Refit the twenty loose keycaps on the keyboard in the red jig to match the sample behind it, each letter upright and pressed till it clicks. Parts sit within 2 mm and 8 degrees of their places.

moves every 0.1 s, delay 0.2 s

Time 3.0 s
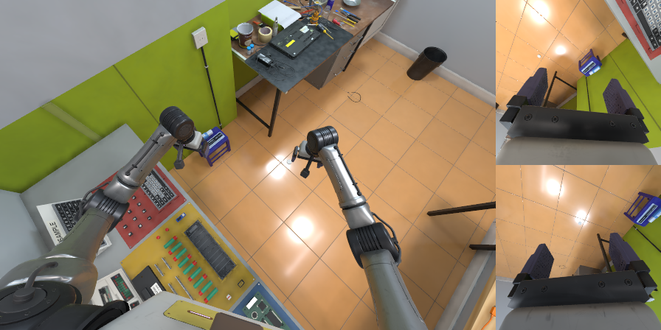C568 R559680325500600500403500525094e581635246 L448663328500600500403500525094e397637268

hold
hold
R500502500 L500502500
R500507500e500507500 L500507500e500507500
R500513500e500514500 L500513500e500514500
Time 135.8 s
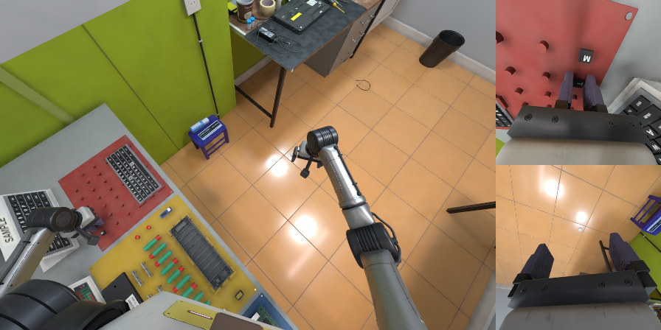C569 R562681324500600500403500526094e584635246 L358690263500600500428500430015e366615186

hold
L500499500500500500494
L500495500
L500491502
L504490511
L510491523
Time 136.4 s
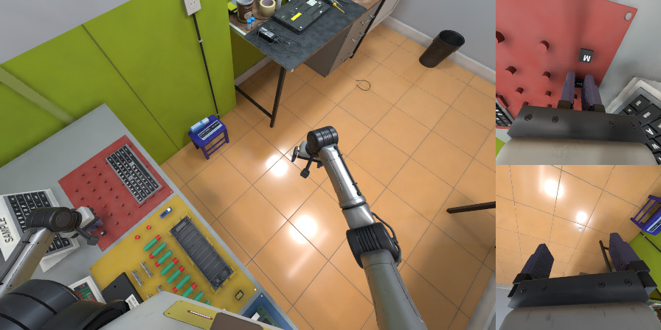C569 R562681324500600500403500526094e584635246 L358689263500600500428500430015e366614186

L518494538e492508532
L523497549
L526499557
L528499561
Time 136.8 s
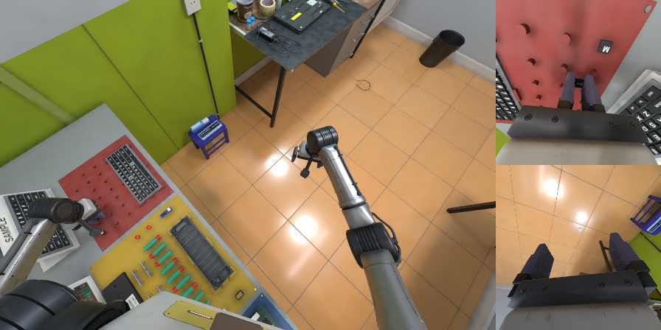C569 R562681324500600500403500526094e584635246 L365686277500600500428500430015e363617198

L527500559
L525502554
L519505542500500500500
L514506530
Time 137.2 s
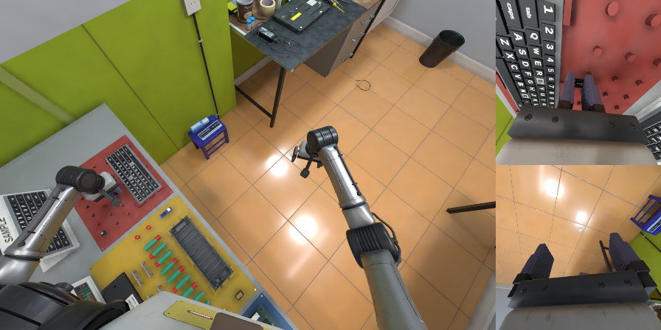C569 R562681324500600500403500526094e584635246 L375686298500600500428500430015e365625221

L507506515
L503504504
L500502499
hold
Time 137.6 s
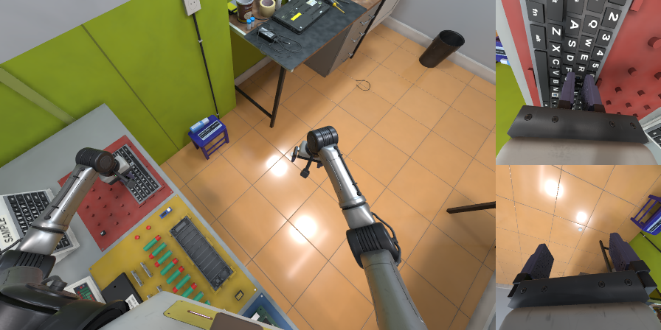C569 R562681325500600500403500526094e584635245 L380688309500600500428500430015e368628229

hold
hold
L500503500
L500504500
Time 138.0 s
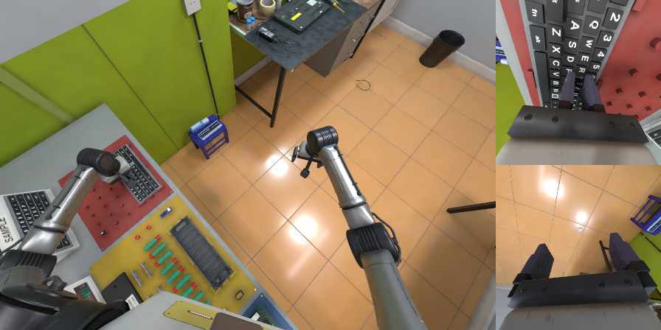C569 R562681324500600500403500526094e584635246 L380688309500600500428500430015e368628229

L500504500
L500503500500500500510
L500502500500500500506
hold
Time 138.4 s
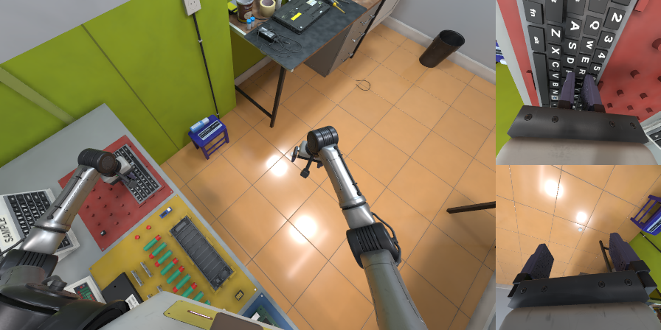C569 R562681324500600500403500526094e584635246 L380690309500600500428500430015e369628229

hold
L501500500
L500498500
L500496500500500500479
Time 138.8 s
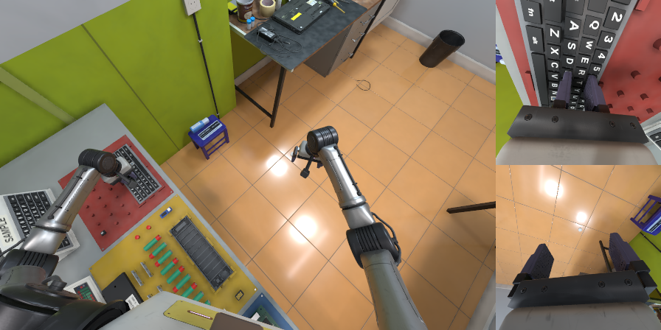C569 R562681324500600500403500526094e584635246 L380690309500600500428500430021e369628229

L500496500
L500498500
hold
hold
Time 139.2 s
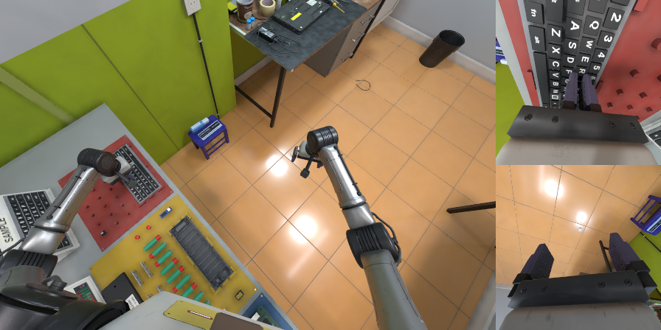C569 R562681324500600500403500526094e584635246 L380688309500600500428500430000e368628229

L500503500
L500506500
L500510500
L500512500
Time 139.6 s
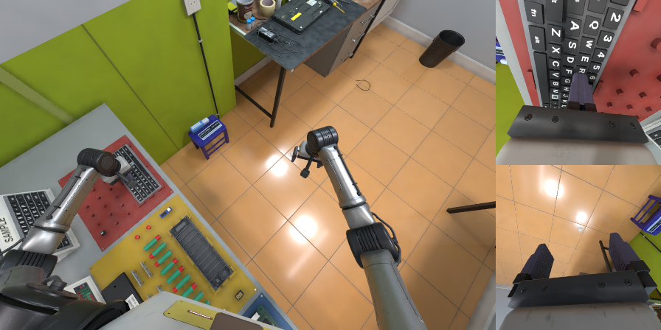C569 R562681324500600500403500526094e584635246 L380689309500600500428500430000e369628229

L500512500
L500512500
hold
hold
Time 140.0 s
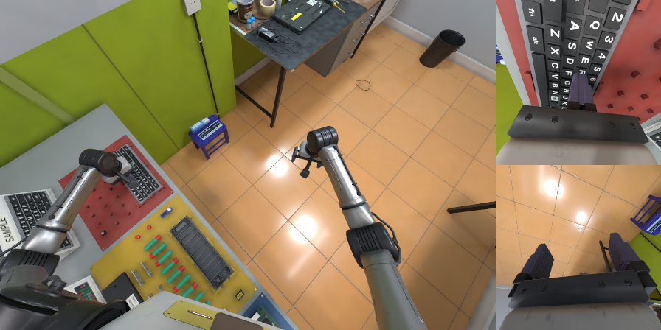C569 R562681324500600500403500526094e584635246 L380690309500600500428500430000e369628230

L500503500
L500495498500500500526
L498490491
L495488481
L491492467
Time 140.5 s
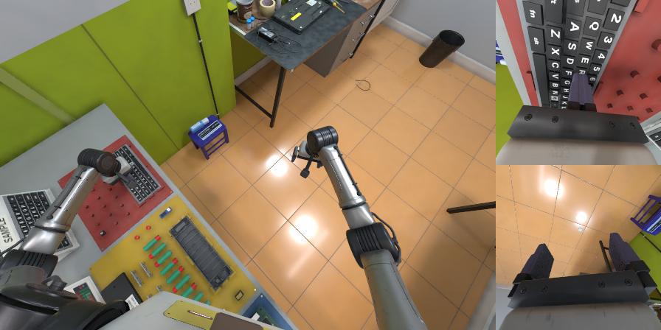C568 R560681326500600500403500525094e582636248 L377688308500600500429500429000e366628228

L489495456
L487498447
L486500442
L485501440
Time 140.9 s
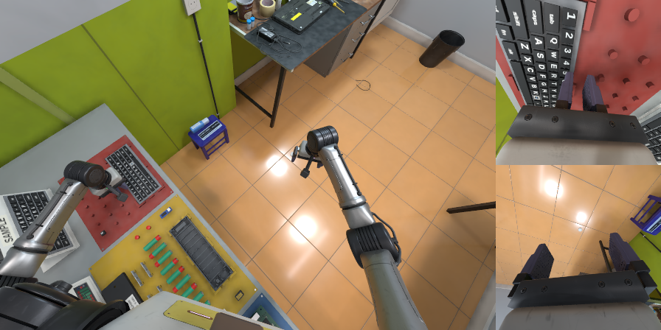C569 R562681324500600500403500526094e584635245 L375685291500600500428500430026e364622212

L486501441
L487501445
L488502452e513489454
L490503463e520500463
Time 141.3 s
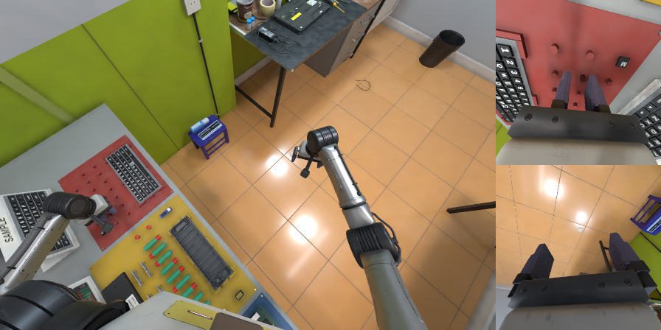C569 R562681324500600500403500526094e584635246 L369685267500600500428500430026e365615189

L494504474e522508473
L498504486e518511485
L499504496e512511494
hold
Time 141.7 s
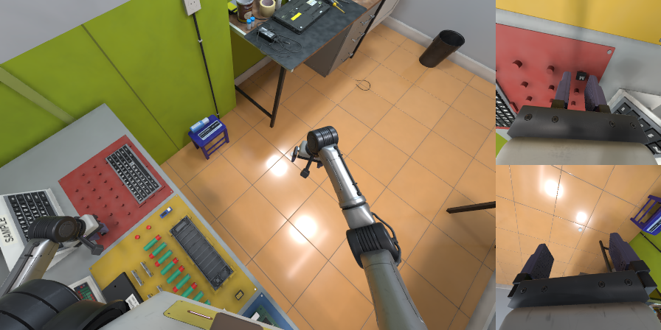C569 R562681324500600500403500526094e584635246 L366687255500600500428500430026e373617177

L500501501
hold
hold
L500504500
L500507500
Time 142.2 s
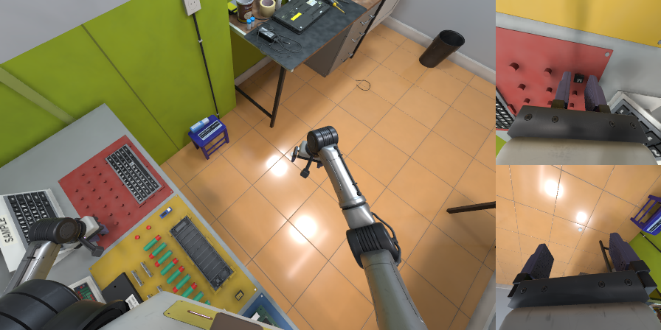C569 R562681324500600500403500526094e584635245 L366687255500600500428500430026e375618177

L500507500
L500504500500500500484
L500502500
hold
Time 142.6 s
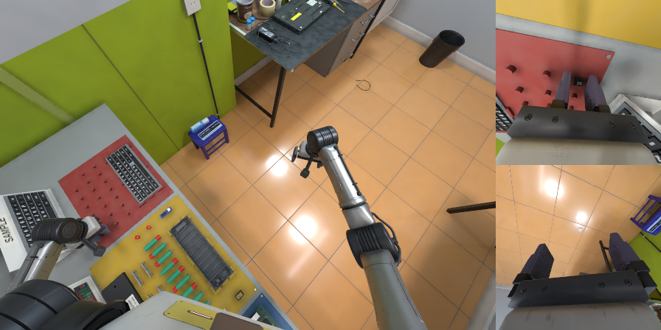C569 R562681324500600500403500526094e584635245 L366690255500600500428500430026e375619177

hold
hold
hold
L500499500
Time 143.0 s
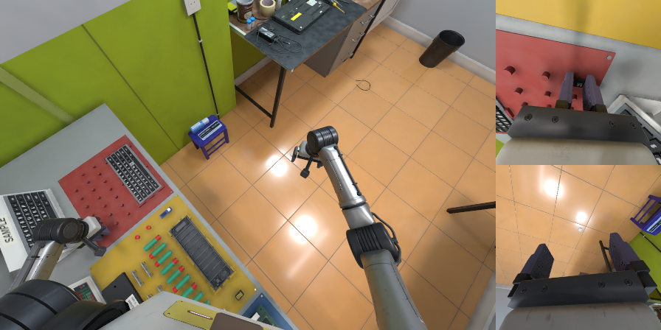C569 R562681324500600500403500526094e584635246 L366690255500600500428500430015e375619177

L500495500500500500494
L500491501500499500500
L501491509500491500500
L503493519500482500500
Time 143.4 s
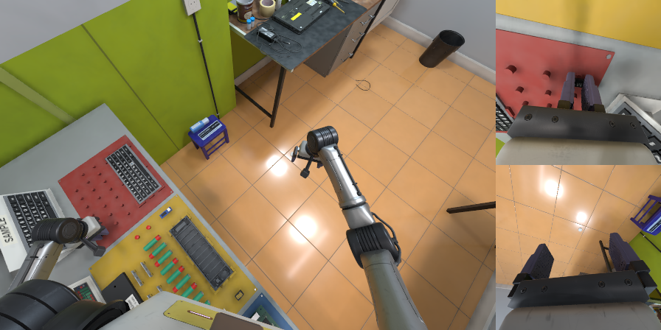C569 R562681324500600500403500526094e584635246 L366688255500600500429500430015e375619177

L506495533500475500500
L507496544500471500500
L508497555500467500500
L509499562500465501500
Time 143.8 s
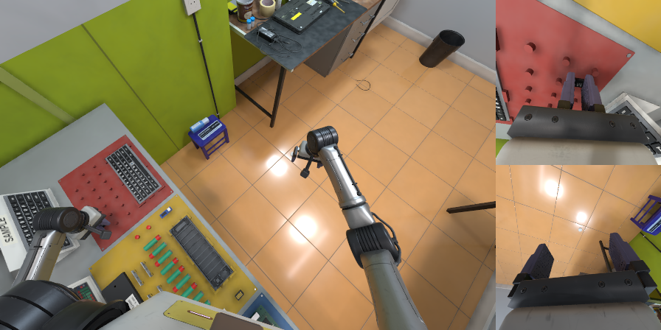C569 R562681324500600500403500526094e584635246 L369686270500600500460500408015e377628187

L511500566500463501500
L511500568501462500500
L511499567501463500500
L510500564500464500500
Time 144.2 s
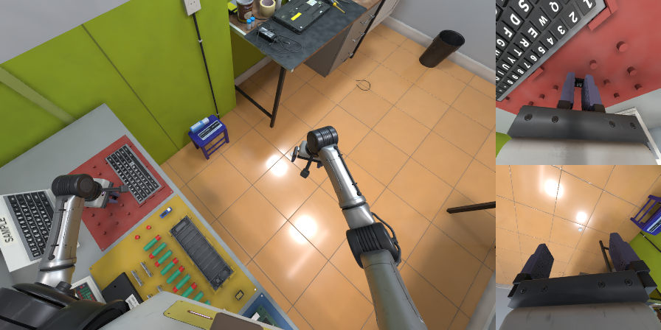C569 R562681324500600500403500526094e584635246 L373686297500600500513500401015e384642213

L509502558500466501500
L508504550501468501500e522505552
L507505537501472500500
L504505525500478500500
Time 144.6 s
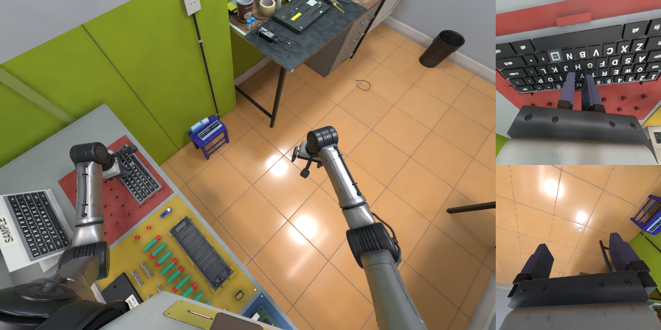C569 R562681325500600500403500526094e584635245 L376686318500600500553500415015e394647239

L502505513500487500500
L501505504
hold
hold
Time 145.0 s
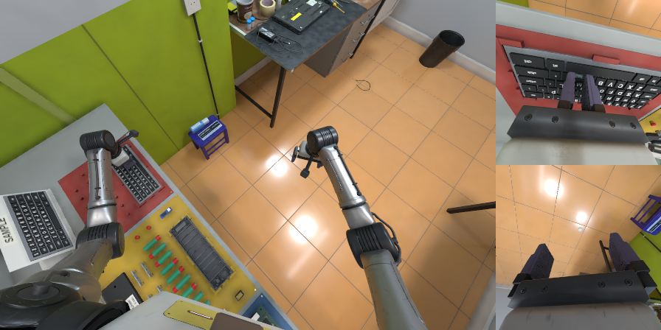C569 R562681324500600500403500526094e584635245 L377688325500600500570500429015e399647246

hold
hold
L500502500
L499504500
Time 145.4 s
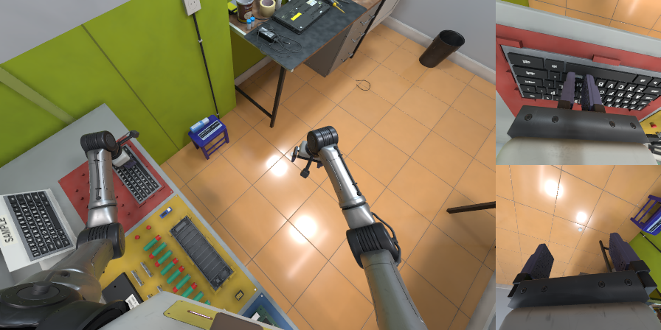C569 R562681324500600500403500526094e584635246 L377688325500600500570500428015e399647246

L500504500
L500502500500500501510
L500501500500500501506
hold
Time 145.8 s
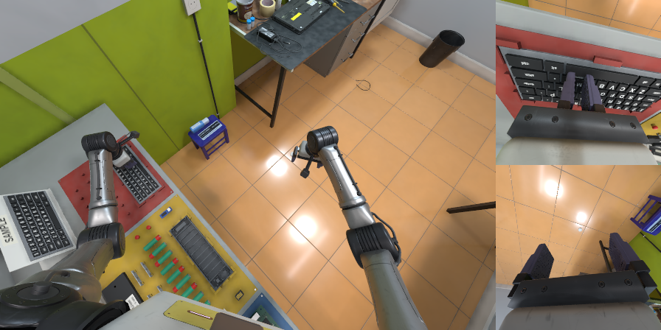C569 R562681324500600500403500526094e584635246 L377690325500600500570500428015e399647246

hold
hold
hold
hold
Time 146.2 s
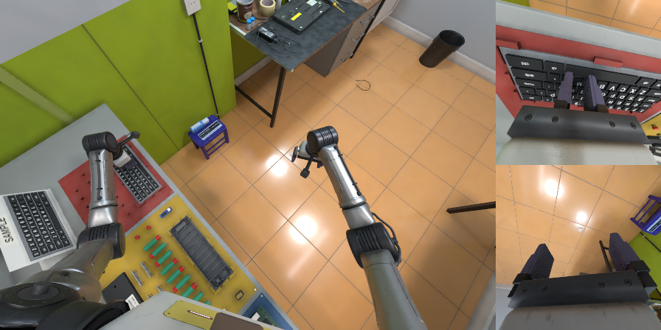C569 R562681324500600500403500526094e584635245 L377690325499600500570500428021e399647246

L500498500
L500495500500500500479
hold
hold
hold
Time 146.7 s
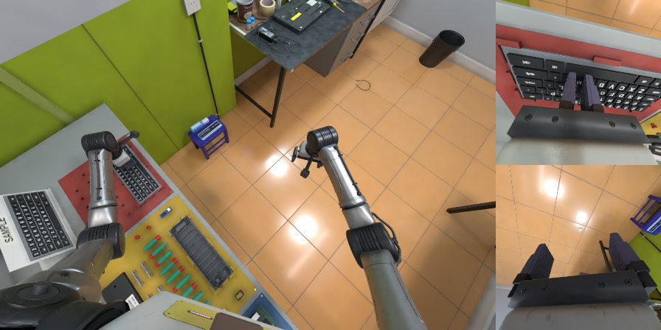C569 R562681324500600500403500526094e584635246 L377688325499600500570500428000e399647246

hold
L500503500
L500506500
L501510500
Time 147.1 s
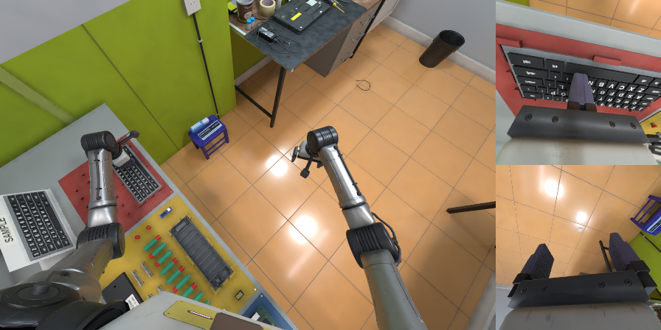C569 R562681324500600500403500526094e584635246 L377689325499600500570500429000e399647246

L501512500
L501513500
hold
L501512499500500500500
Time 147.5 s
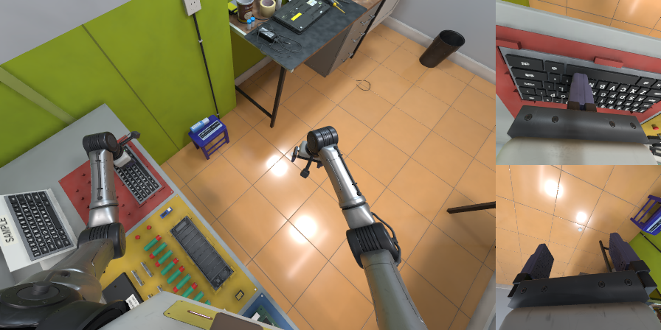C569 R562681324500600500403500526094e584635245 L377690325500600500570500428000e399647246

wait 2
L501502500
L501493500500500501540
L502483499500500500540
L503475499500500500540
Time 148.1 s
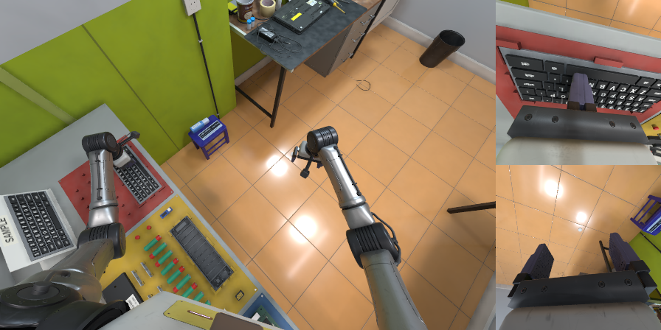C569 R562681324500600500403500526094e584635245 L377690325500600500570500428000e399647246

L505472498500500500540e495498498
L509470497500500500540
L512470495500500500540
L514471495500500500540
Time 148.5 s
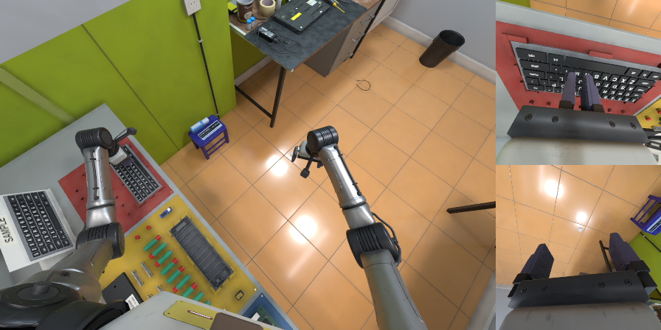C568 R559681326500600500403500525094e582636248 L376680324500600500571500429022e396647246

L513475495500500500540
L510480496500500500540e495497500
L507487497499500500540e490495499
L504492499e490495499
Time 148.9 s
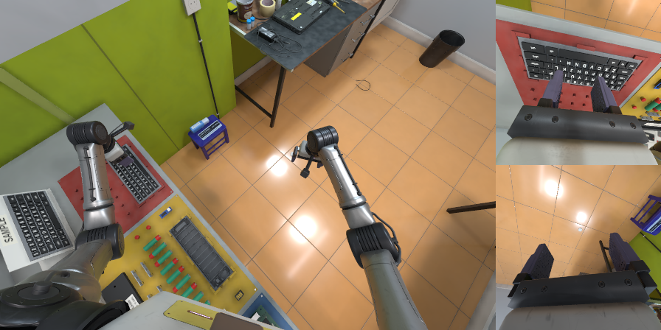C568 R560681326500600500403500525094e582635248 L382667322500600501571501429062e396647245

Le495497499
L501499500
hold
hold
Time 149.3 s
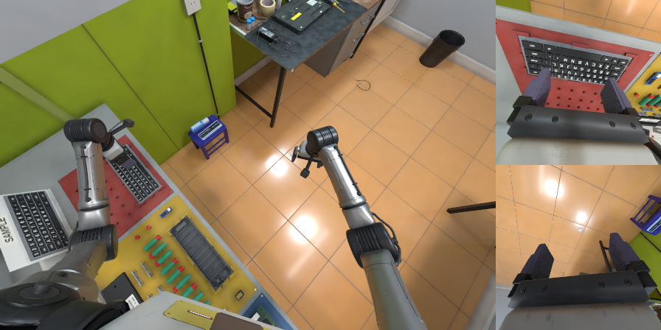C569 R562681324500600500403500526094e584635246 L386665322499600500570500428093e395645245

hold
hold
hold
hold
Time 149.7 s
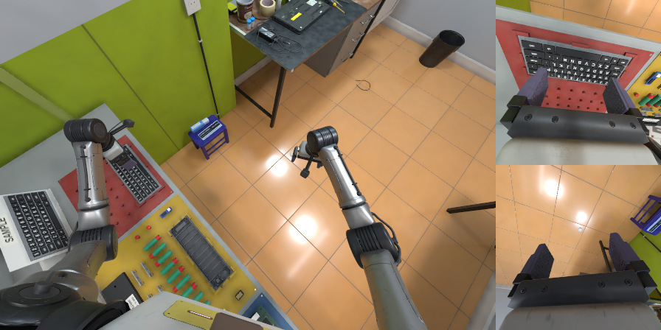C569 R562681324500600500403500526094e584635245 L386665322499600500570500428093e395646245

hold
hold
hold
hold
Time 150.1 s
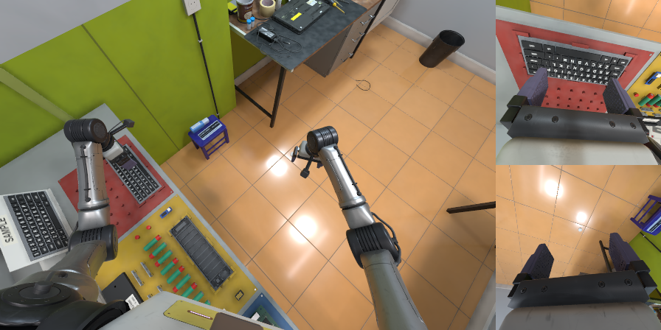C569 R562681324500600500403500526094e584635245 L386665322500600500570500428093e395646245

done
